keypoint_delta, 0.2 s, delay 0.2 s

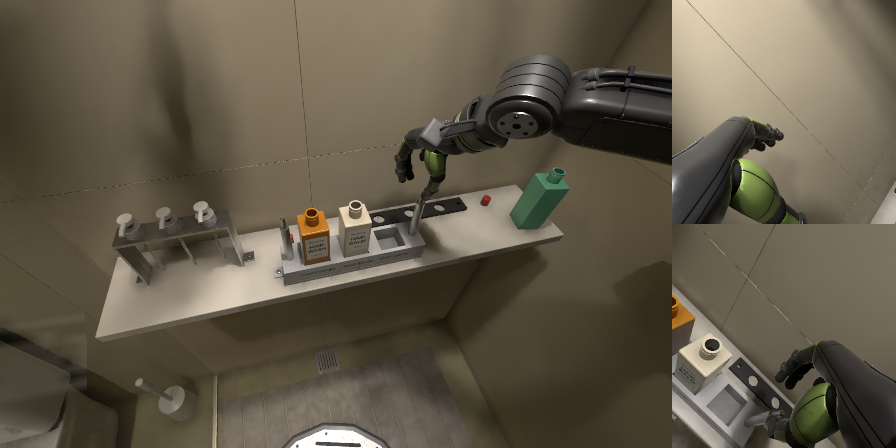R 138 344 393, -1 100 1, -44 -1 90, 38, tips 14 20 124, 24 73 125, 7 73 125, -10 40 66, -21 39 60. L -109 -122 325, 5 97 24, -20 25 -95, 96, tips 15 12 123, 21 -106 124, 4 -106 125, -13 -107 122, -28 -104 102. Base. Head 2 49. Camera 531, 0 75 66, 100 0 0

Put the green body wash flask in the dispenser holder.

R600488525470500499533500501t500500500i500500500m500501500l500500500 L500500500499500501499500501t500500500i500500500m500500500r500500500 B500500500
